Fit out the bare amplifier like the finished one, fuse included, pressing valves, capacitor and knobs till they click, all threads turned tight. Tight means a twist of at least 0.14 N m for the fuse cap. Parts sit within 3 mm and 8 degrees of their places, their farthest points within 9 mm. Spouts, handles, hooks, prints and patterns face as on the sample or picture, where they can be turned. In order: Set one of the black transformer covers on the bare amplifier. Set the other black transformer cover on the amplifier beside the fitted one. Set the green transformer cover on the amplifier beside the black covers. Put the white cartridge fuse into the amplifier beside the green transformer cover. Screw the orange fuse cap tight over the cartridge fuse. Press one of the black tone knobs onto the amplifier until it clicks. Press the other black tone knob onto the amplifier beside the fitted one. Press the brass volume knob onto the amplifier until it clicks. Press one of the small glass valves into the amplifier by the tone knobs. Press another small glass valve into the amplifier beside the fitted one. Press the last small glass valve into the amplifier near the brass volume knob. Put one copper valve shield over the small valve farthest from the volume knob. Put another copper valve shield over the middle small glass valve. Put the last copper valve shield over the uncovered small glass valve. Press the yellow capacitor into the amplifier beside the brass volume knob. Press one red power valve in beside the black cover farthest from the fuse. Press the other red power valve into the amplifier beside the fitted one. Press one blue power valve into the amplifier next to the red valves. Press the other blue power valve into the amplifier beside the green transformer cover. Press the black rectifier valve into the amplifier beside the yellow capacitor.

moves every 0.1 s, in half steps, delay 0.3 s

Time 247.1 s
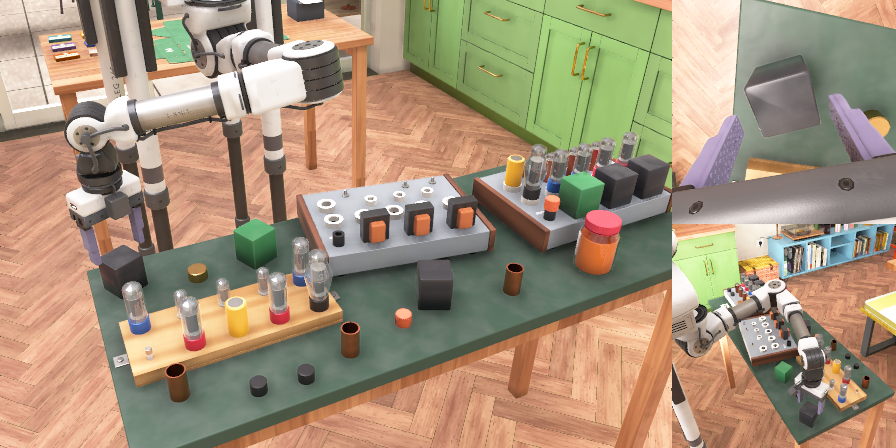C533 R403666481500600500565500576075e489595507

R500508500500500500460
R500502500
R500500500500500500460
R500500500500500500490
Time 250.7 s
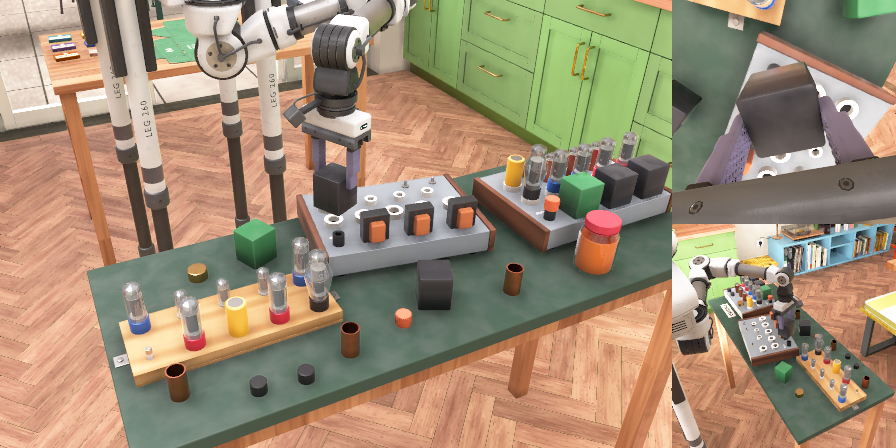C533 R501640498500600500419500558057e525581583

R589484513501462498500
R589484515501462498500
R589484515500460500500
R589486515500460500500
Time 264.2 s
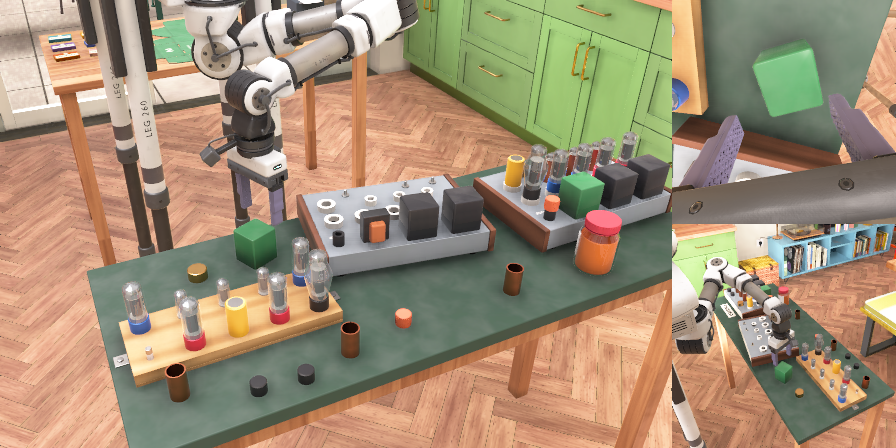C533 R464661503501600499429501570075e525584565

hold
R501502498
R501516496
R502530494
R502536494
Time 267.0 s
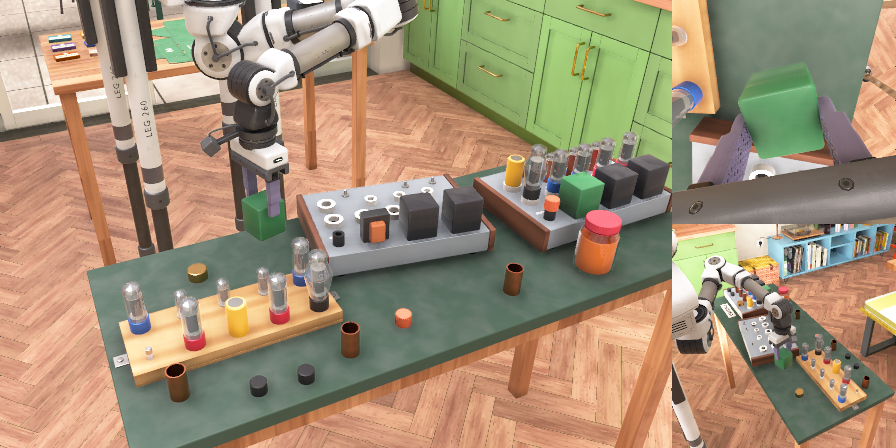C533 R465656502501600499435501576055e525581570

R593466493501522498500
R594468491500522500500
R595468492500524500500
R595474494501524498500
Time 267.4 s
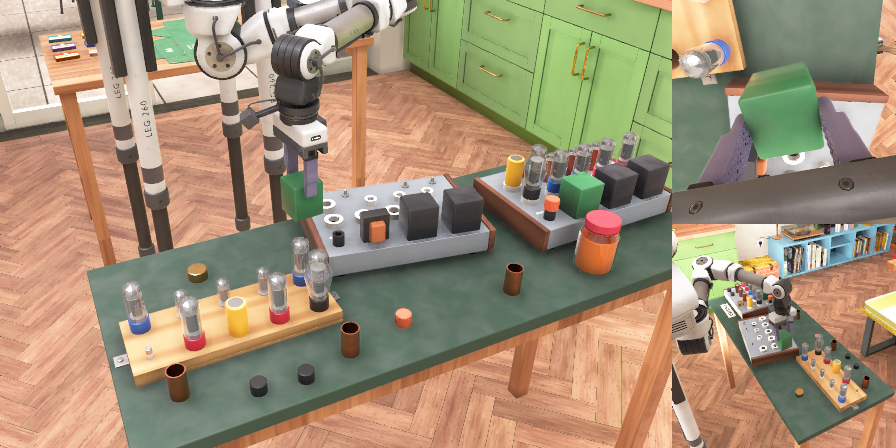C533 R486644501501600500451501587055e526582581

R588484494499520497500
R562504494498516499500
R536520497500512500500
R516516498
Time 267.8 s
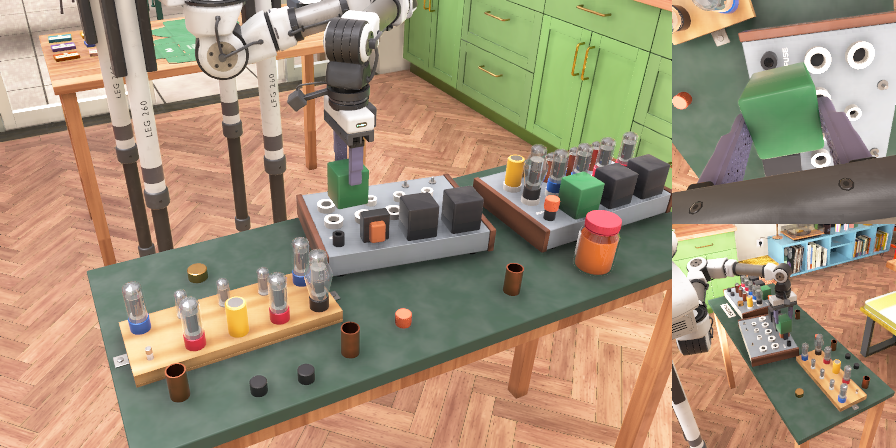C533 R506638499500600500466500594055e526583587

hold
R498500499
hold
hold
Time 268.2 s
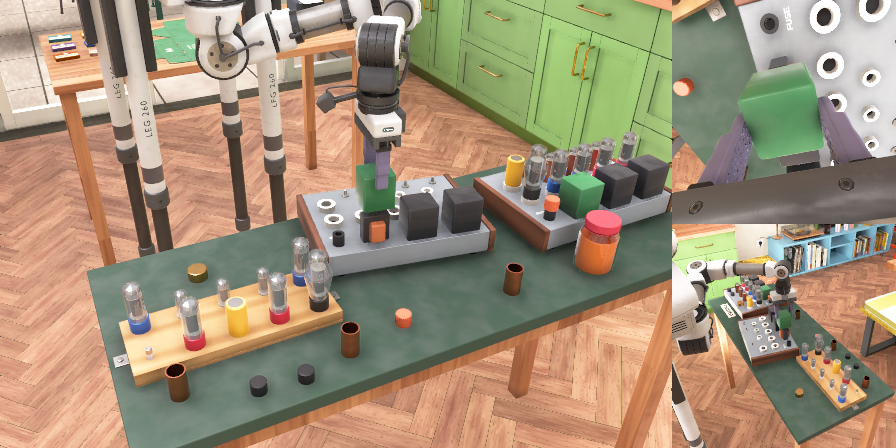C533 R516640499501600500474500597055e527587588

hold
R500518500
R500536500
R500546500
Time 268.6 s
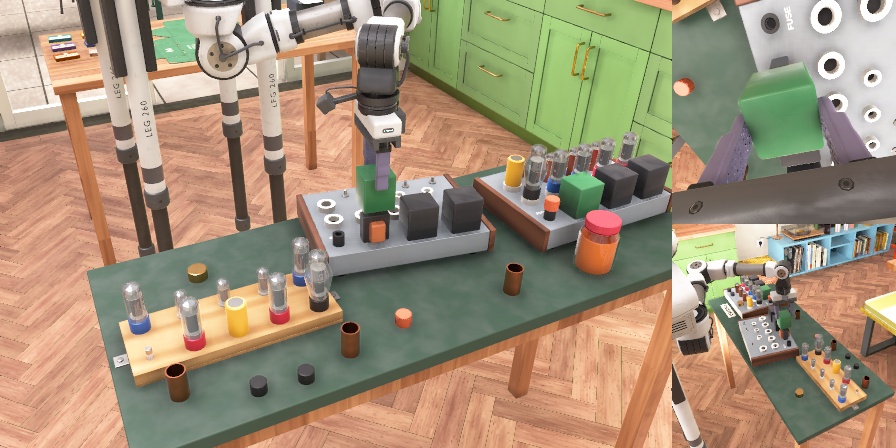C533 R516640499501600500474500597055e527587588

R498544499
R500542500
R500542500
R500540500
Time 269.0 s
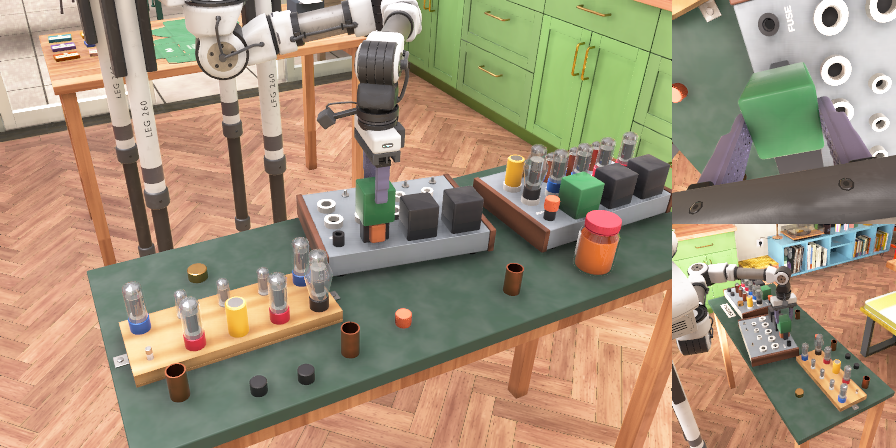C533 R516648498501600500474500597055e527590588

R497534501
R499520502
R500506500
hold
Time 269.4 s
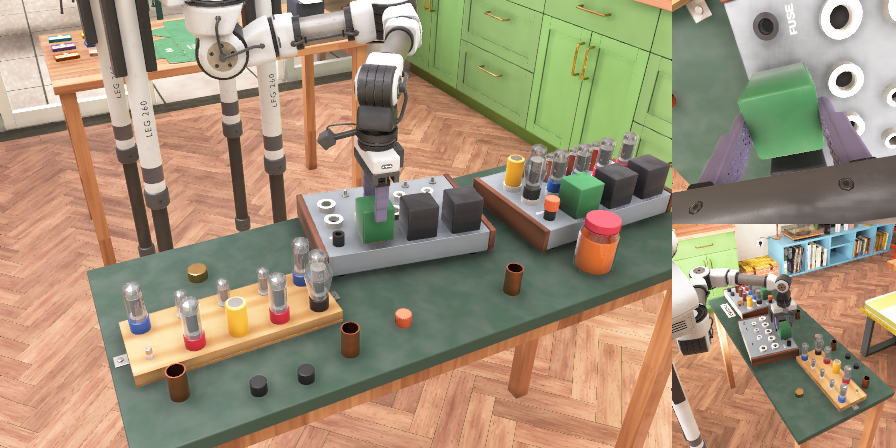C533 R516657499501600500474500597055e528594587

hold
R500502500500500500511
hold
hold
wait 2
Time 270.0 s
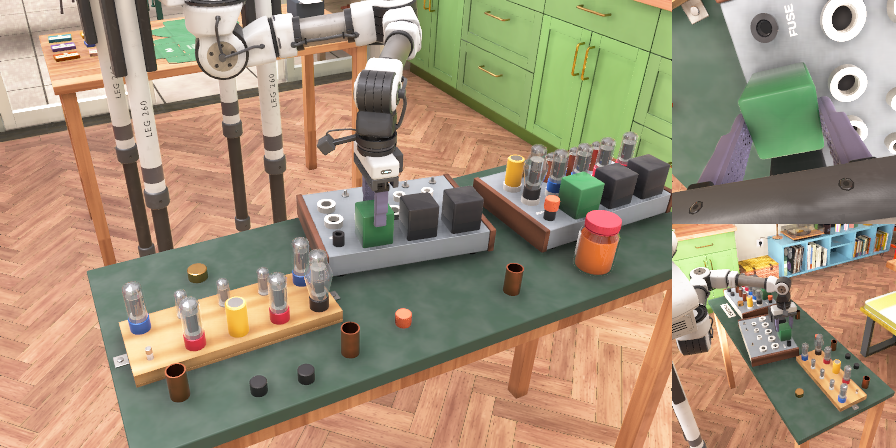C533 R516658499501600500474500597055e528595587

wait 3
R497472497
R490442492500500500462
R474422479
R455420467
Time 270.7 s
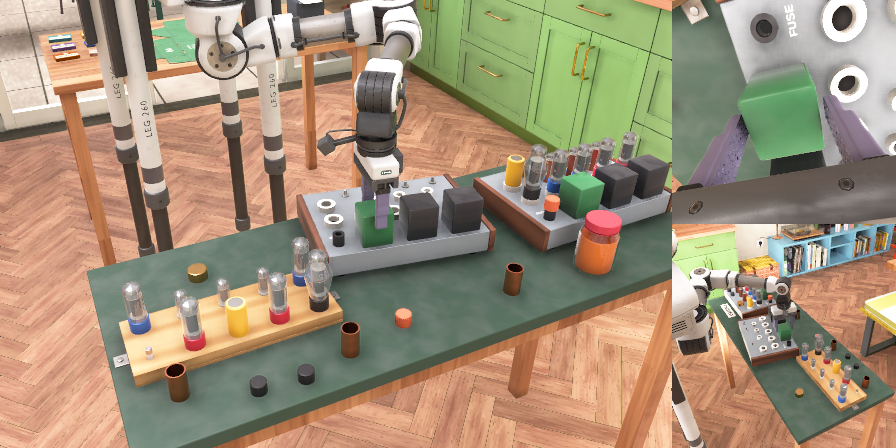C533 R516658499501600500474500597066e528595587

R435436451
R424456442
R418472436
R414480434
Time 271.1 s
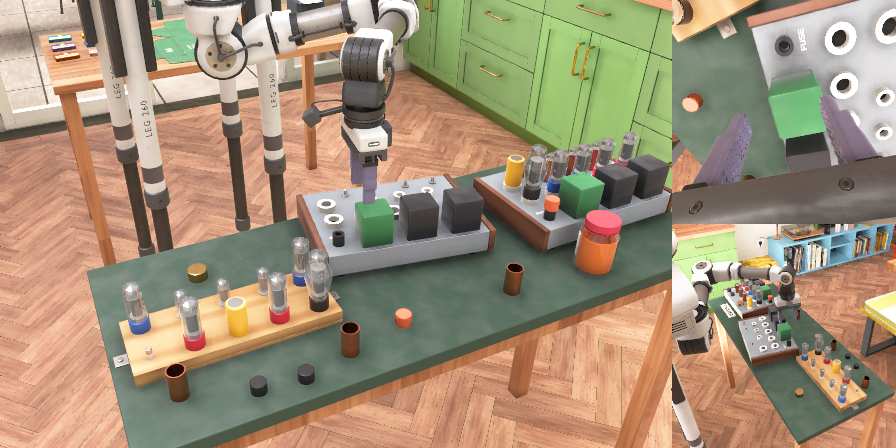C533 R509642493501600500474500597053e527588583

R412482434
R413482436500498500500
R422484442500486500500
R432488448498472499500
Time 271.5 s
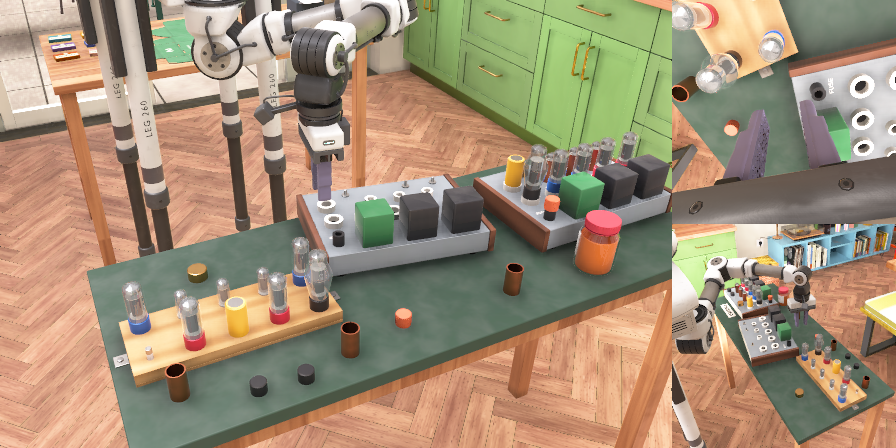C533 R491636479501600500474500597028e524582565

R435488451497464501500
R436486449499462502500
R436486449500462500500
R435488451500462500500e461502435
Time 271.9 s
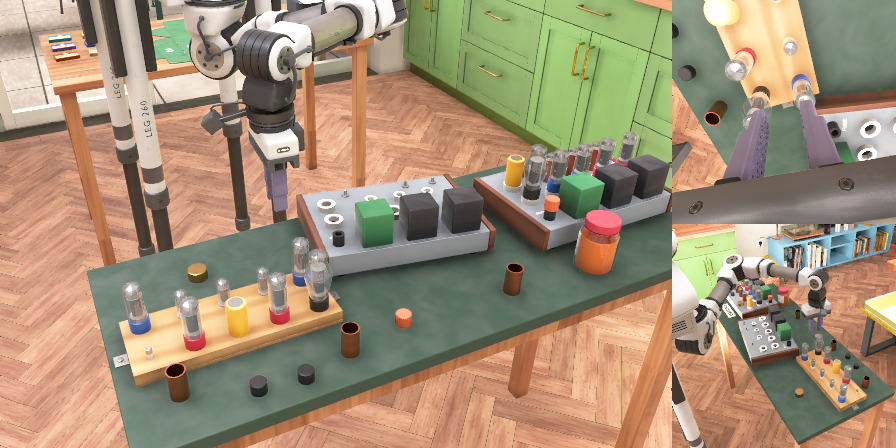C533 R474633466501600500461501592028e517578547

R435486451498462499500e463518436
R437488452500462500500
R437488452500462500500
R435488451498462499500
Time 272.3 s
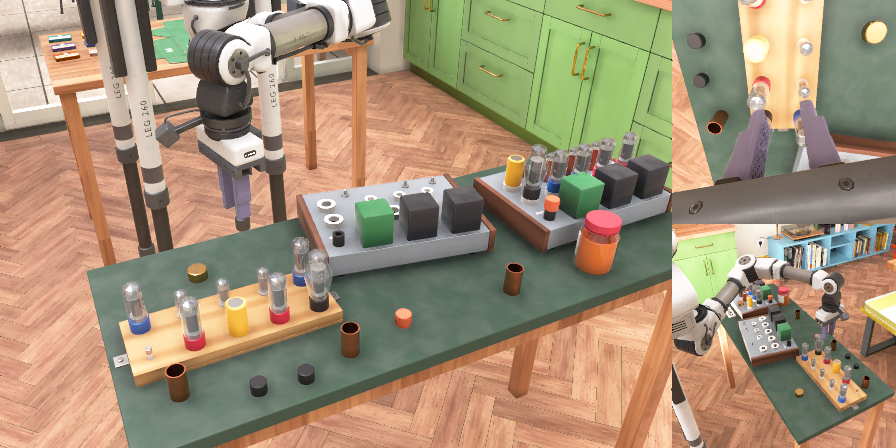C533 R460630456501600500436501577028e509576533

R435490451498462499500
R435494451500462500500
R439510453500464500500
R444528457498464499500
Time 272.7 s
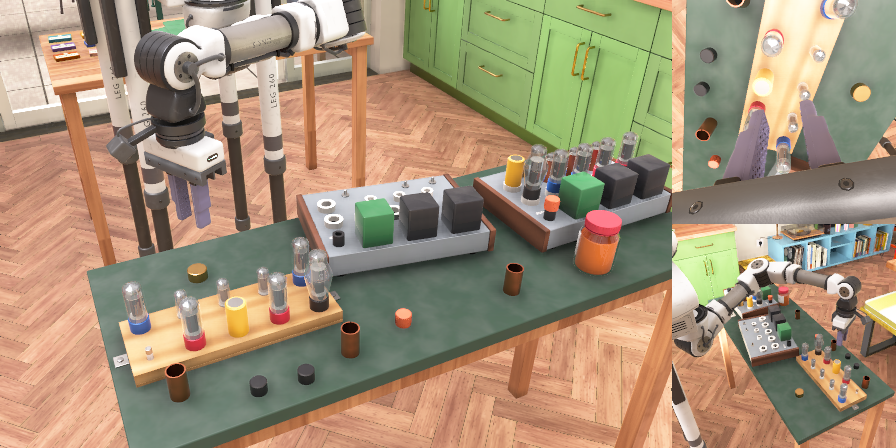C533 R446627445501600500417501556028e498576521

R454550465498462499500
R463564473499462502500
R476574480499462502500
R482578486498462499500
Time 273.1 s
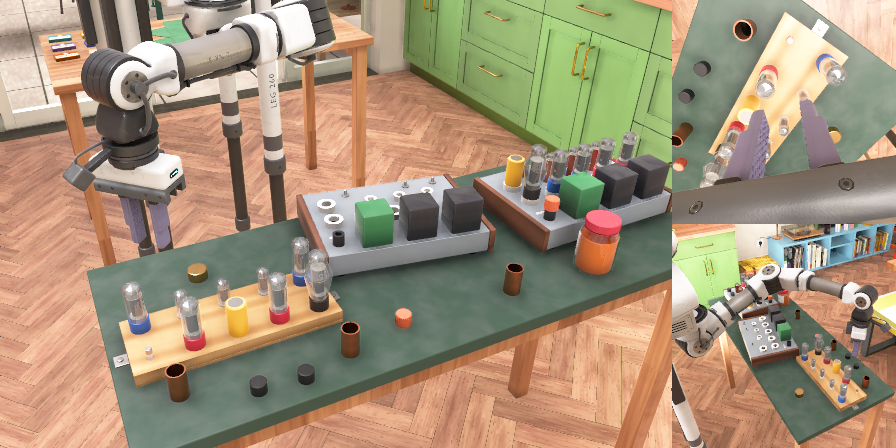C533 R434631435502600500405501531028e485576510

R487580490498462499500
R490580494500464500500
R493582495500464500500
R495580496500464500500
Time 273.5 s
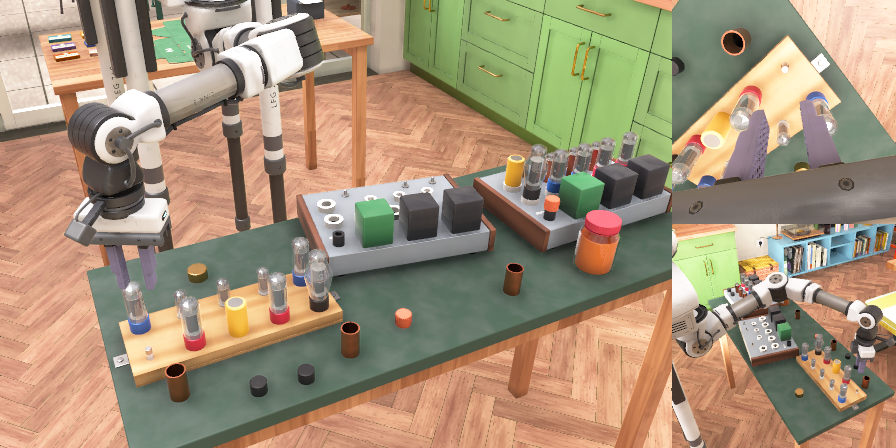C533 R429645431501600500400501506028e480583505

R498570499500468500500
R500556500500474500500
R500530500497484501500
R500510500
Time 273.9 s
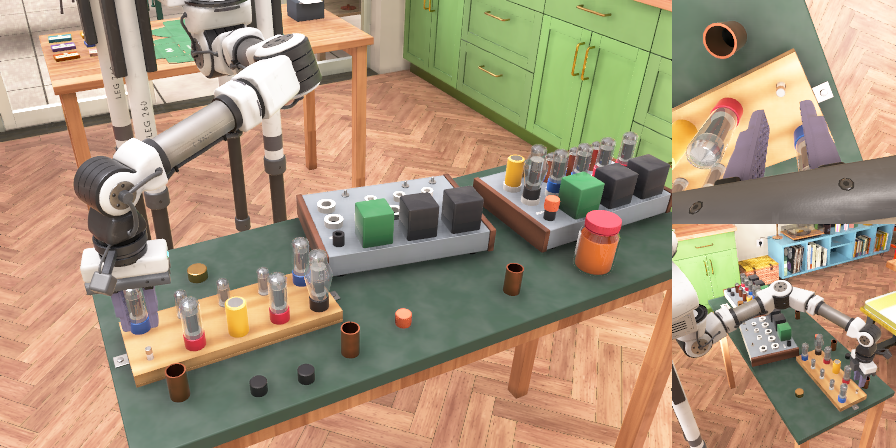C533 R427664430501600500403501476028e479591502

R500500500500500500500
hold
hold
R503510497
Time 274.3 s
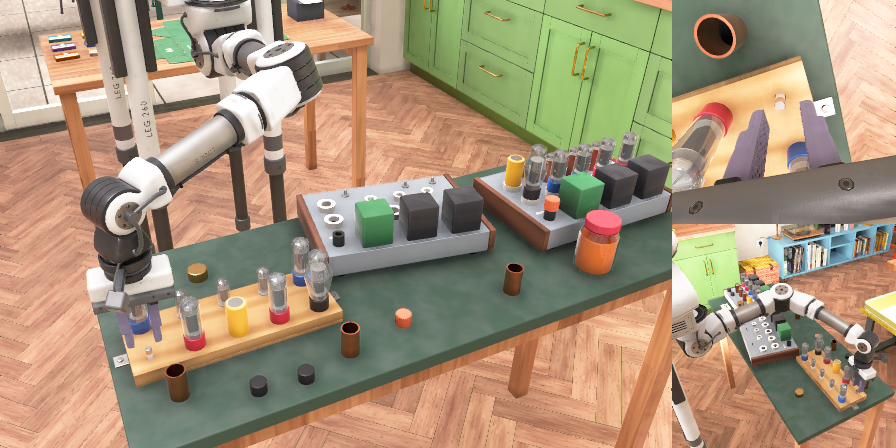C533 R427670430501600499406501466028e479594501

R508522497
R505526498
R503522499500500500472
R500514500
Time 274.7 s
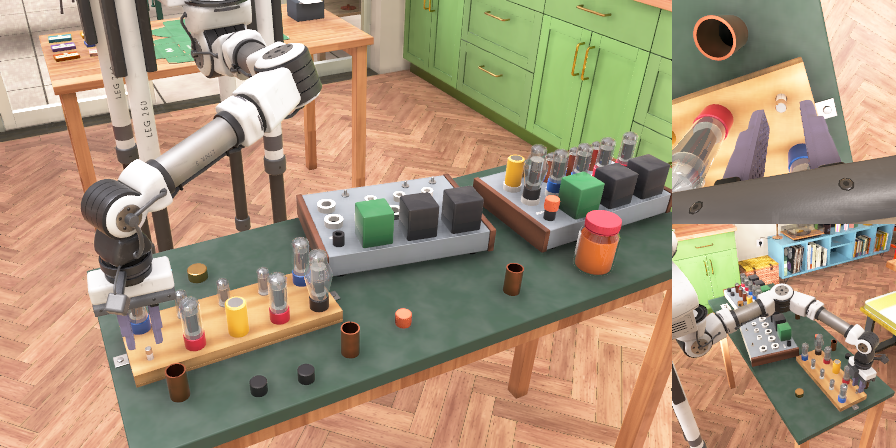C533 R428672430501600500406501467028e479594501

hold
hold
hold
hold
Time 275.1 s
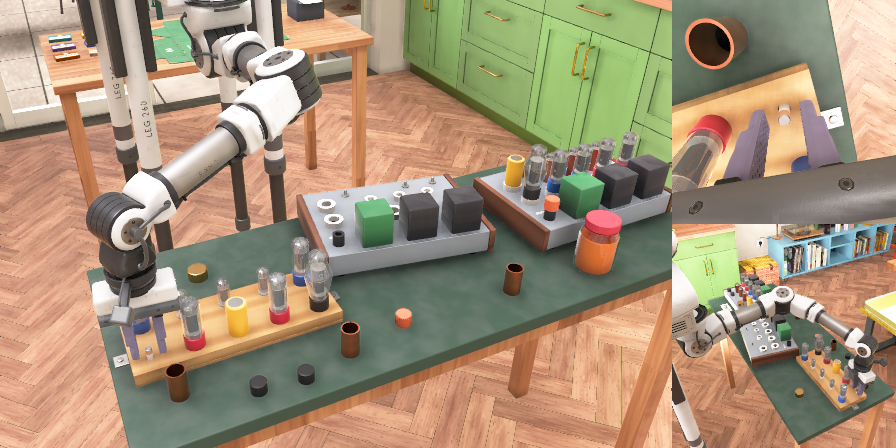C533 R428676430501600500406501467021e479597501

hold
hold
R500482500
R499462502500498500500
R503434508500488500500
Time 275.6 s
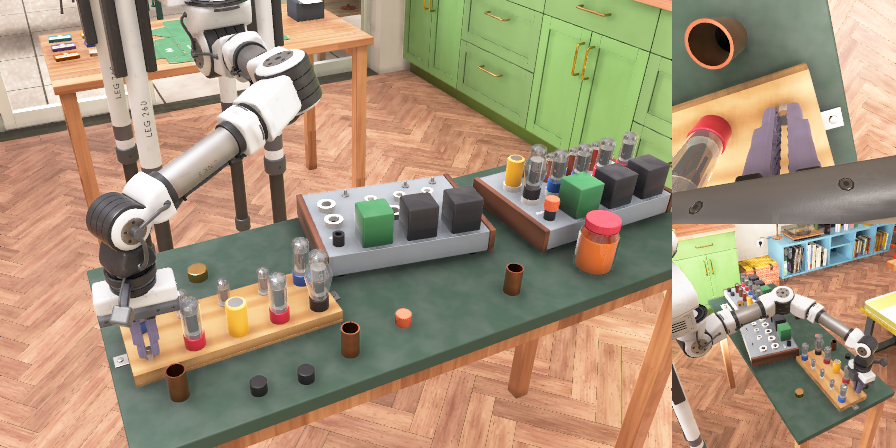C533 R428676430501600500406501467008e479597501

R510414519500476500500
R522416543500470500500
R532430566500468500500
R545454584500466500500
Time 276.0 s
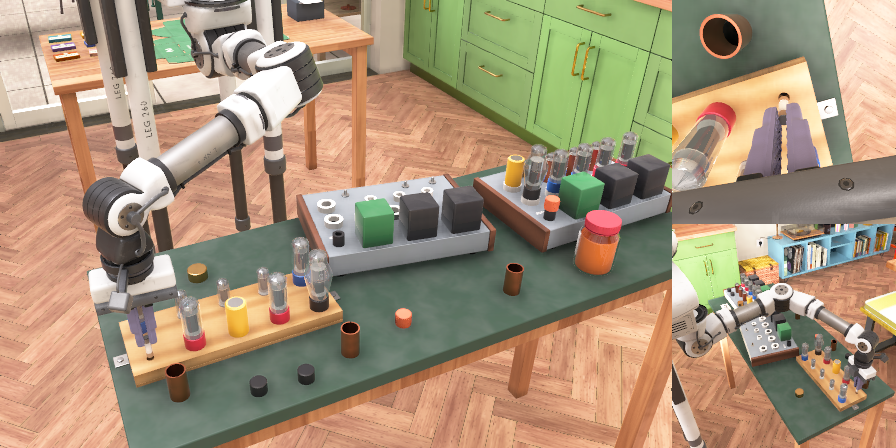C533 R428668430501600500407501463007e480592502

R552476591502464501500e576474568
R559492592502464501500e582500571
R564496589502466501500e575498577
R572498586502466501500e571504581
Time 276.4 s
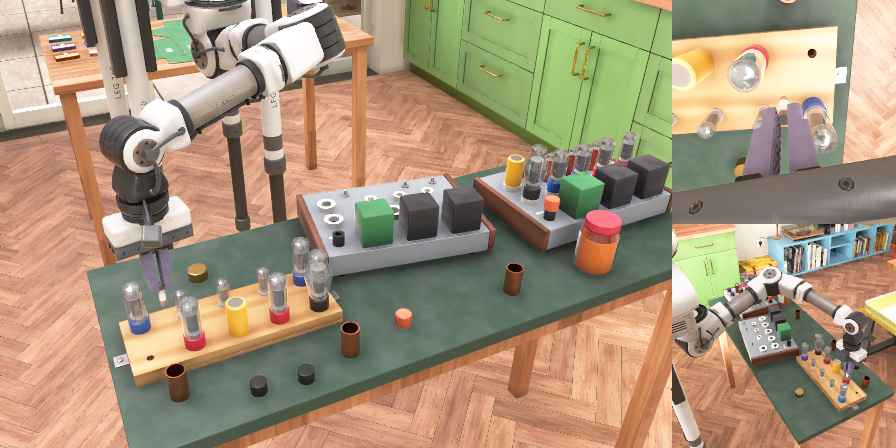C533 R433653440501600499416500445008e491580512

R575498583502464501500e570514585
R579498578502464501500e561508590
R584498571502466501500e550494597
R588498566503466499500e541490598
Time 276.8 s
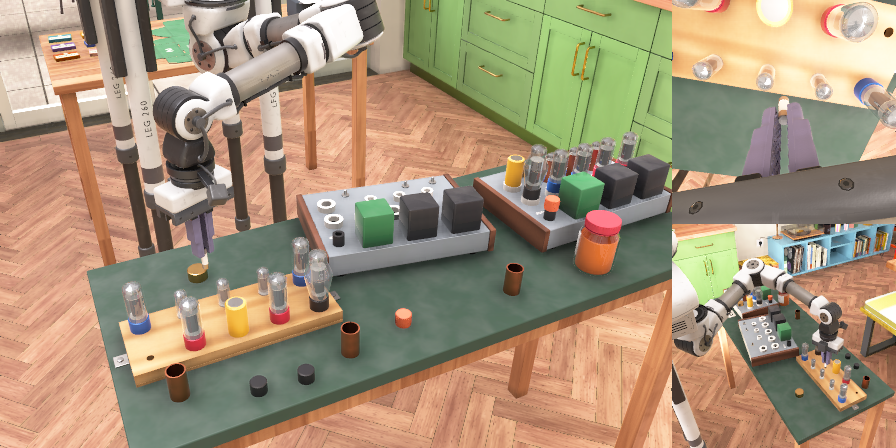C533 R446651460501600499433499425008e507579529

R592498562501466498500
R594498556500464500500
R596498550500464500500
R600498546500466500500
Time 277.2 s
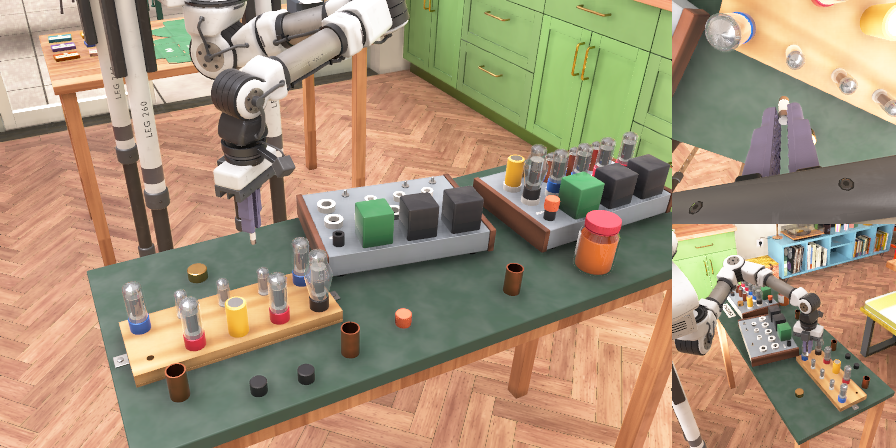C533 R466650478501600499458500409008e519579550

R598502540502468501500
R576510530502472501500
R551518518501480498500
R528514506501490498500
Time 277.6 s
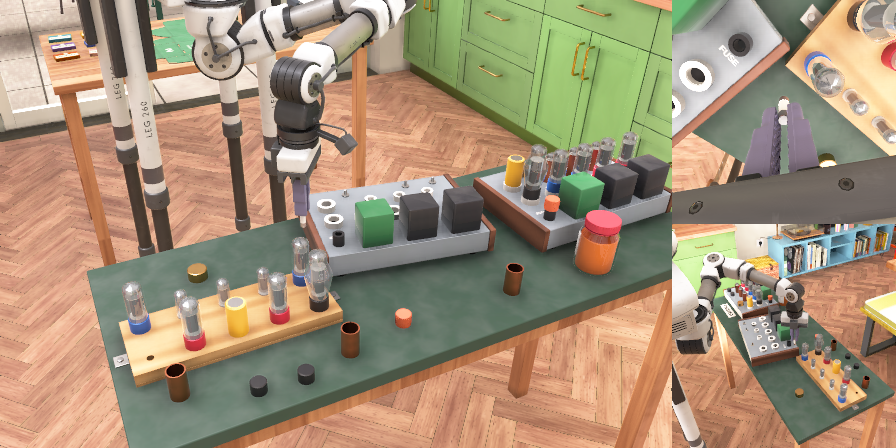C533 R487650489501600499483499401008e524577571

hold
hold
hold
hold
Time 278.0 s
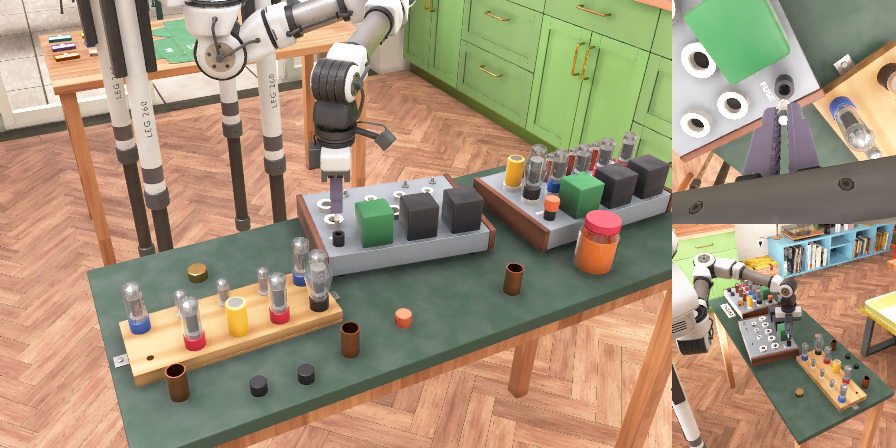C533 R499653494501600500499500400008e524578579

R500514500
R501528498
R499530497498500499500
R498524499
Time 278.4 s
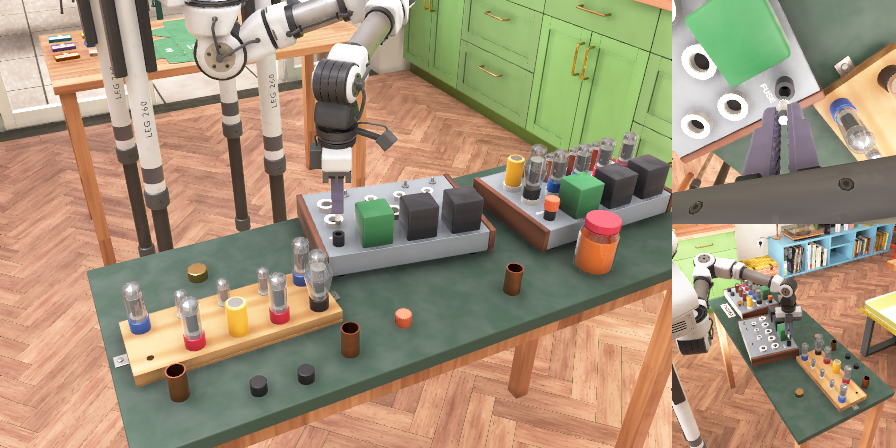C533 R499653494501600500499500400008e524578579

R499522502
R500522500
R500524500e506518496
R500520500
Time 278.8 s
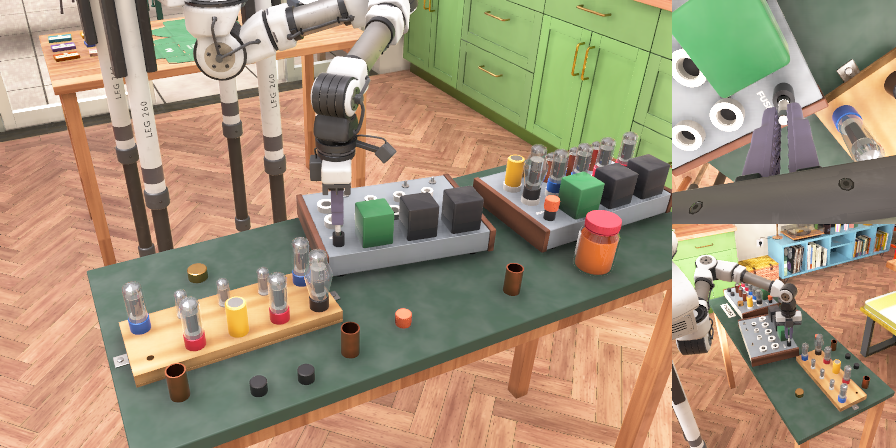C533 R499658494501600499499500400008e525581578

R500512500
hold
hold
R500502500502500501511
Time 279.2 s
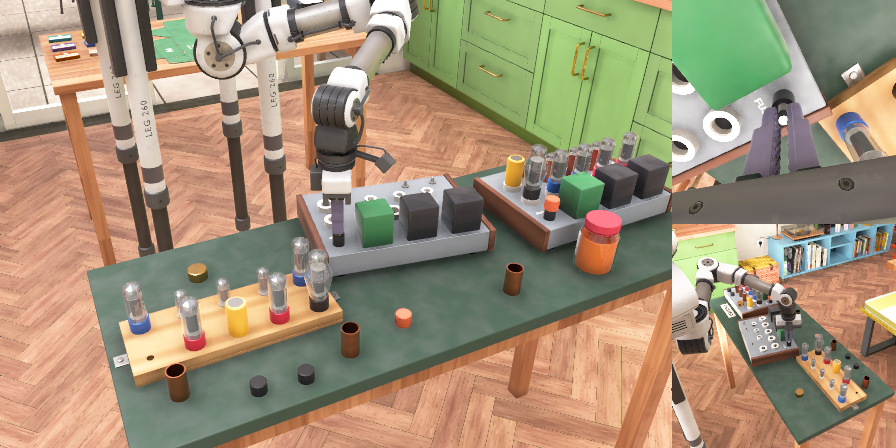C533 R499663494501600499499499400008e526584577

hold
R500502500500500500500
R500502500
hold
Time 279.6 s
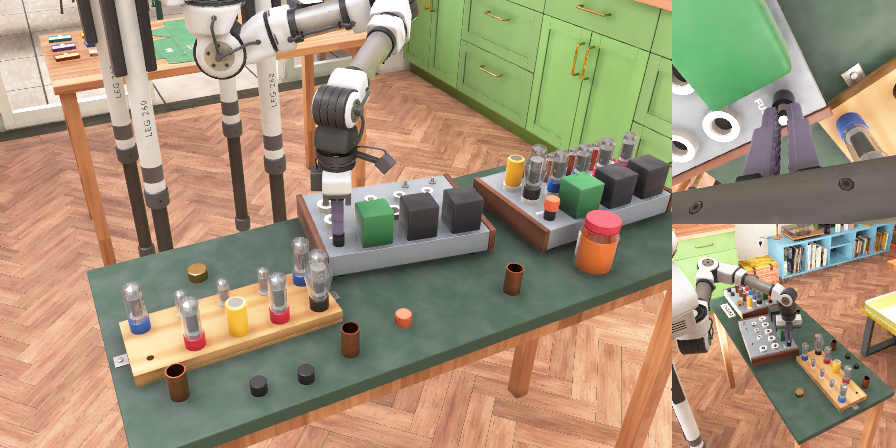C533 R499663494501600500499500400008e526584577

hold
R501474492
R504450478500500500525
R511456449
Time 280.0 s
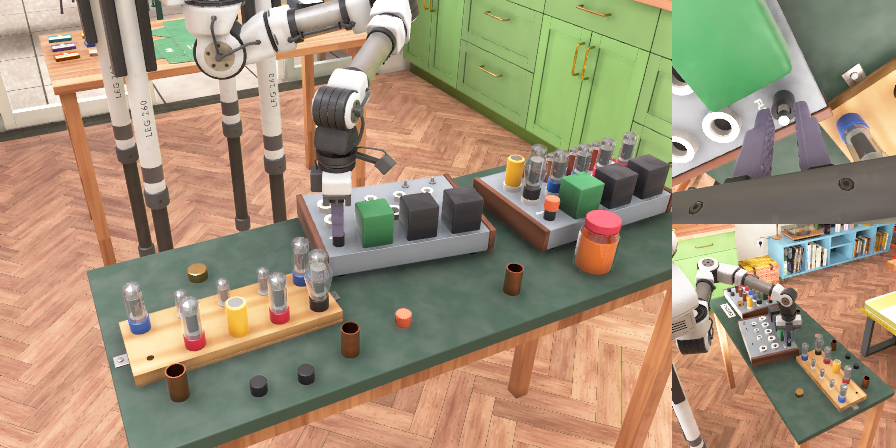C533 R499664494501600500499500400019e526584577

R522482423
R532512407
R542534409500498500500
R552546415
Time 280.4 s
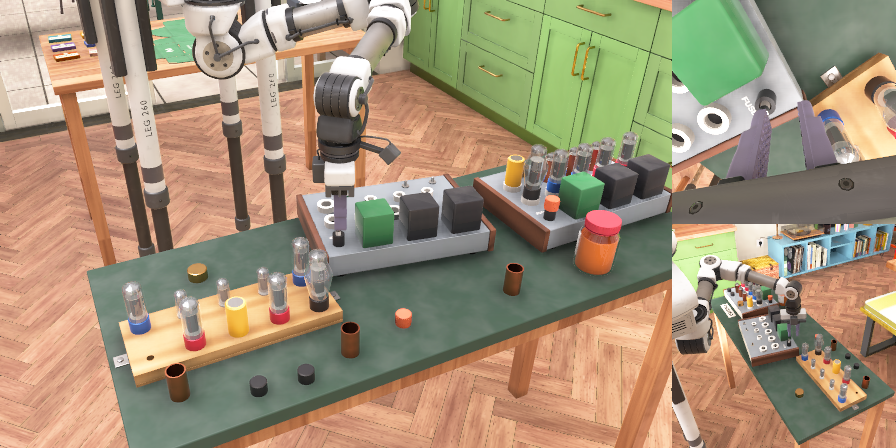C533 R501656489501600500499500400024e525581573

R561550421
R570552426
R572552436
R559550454
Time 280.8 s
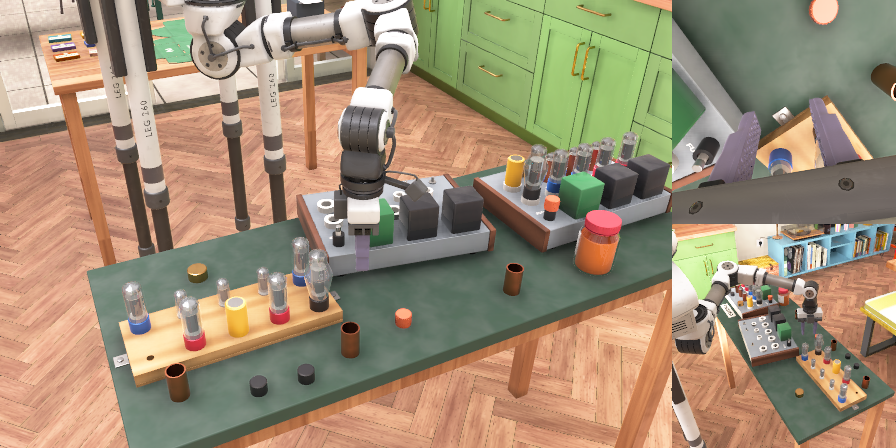C533 R511663467500600500500500400044e524588557

R541542473
R522526487
hold
hold
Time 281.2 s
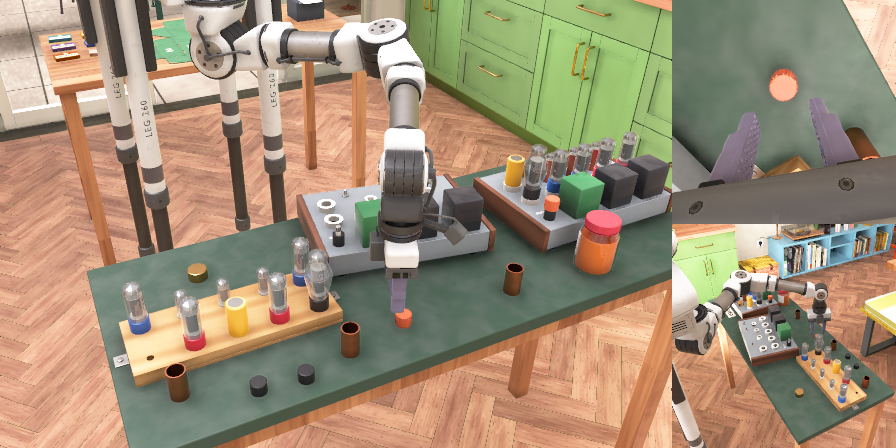C533 R524674456500600501500501400044e521597544

hold
hold
R502516505
R503530508
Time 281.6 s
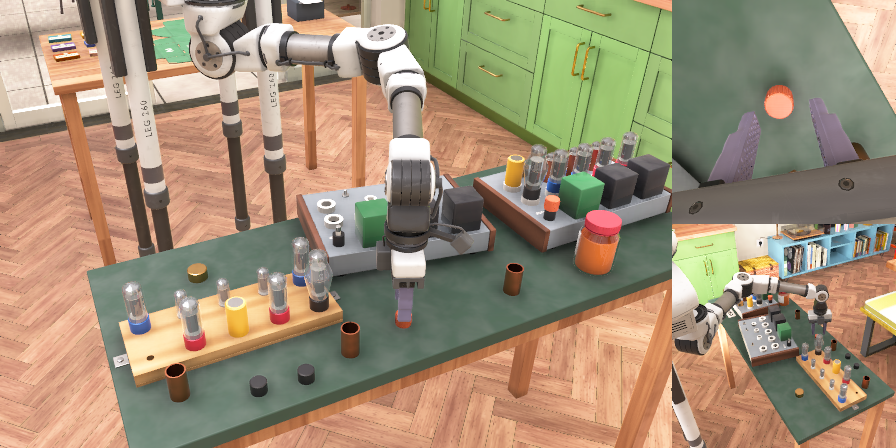C533 R526676455501600500499500400044e520600543

R502536505
R501532503500500500460
R500520500500500500460
R500508500500500500460
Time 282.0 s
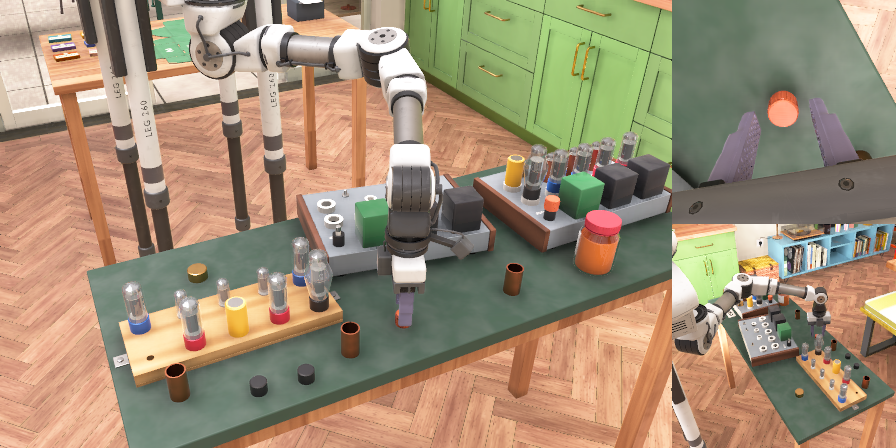C533 R526679456501600500500500400044e521601543

hold
hold
hold
hold
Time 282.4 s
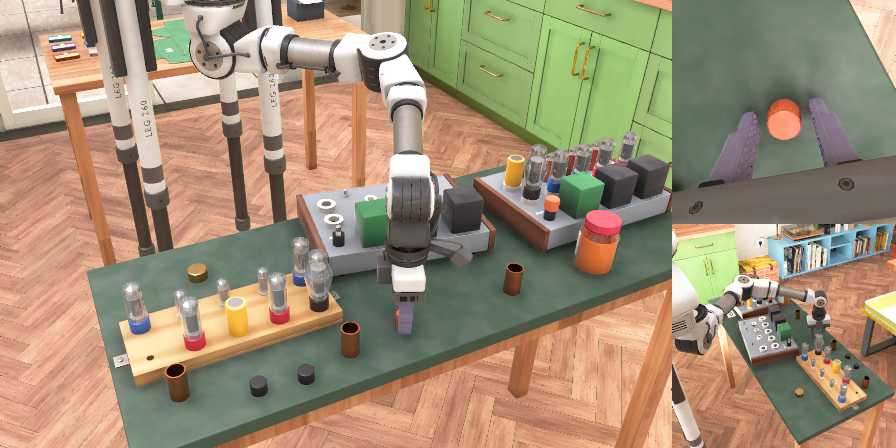C533 R526683456501600500499500400044e521603543

R500500500500500500464
hold
hold
R497474503
